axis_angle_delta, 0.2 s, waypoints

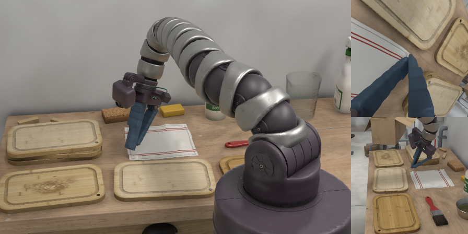R 599 283 42, -30 28 -91, -65 64 41, 0. Camera -968 367 938, 88 -12 -45, -14 -99 0

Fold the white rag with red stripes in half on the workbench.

position: -0.1 0.0 -0.1; rotation: -0.77 -0.64 0.01 1.0; gripper: 4.0
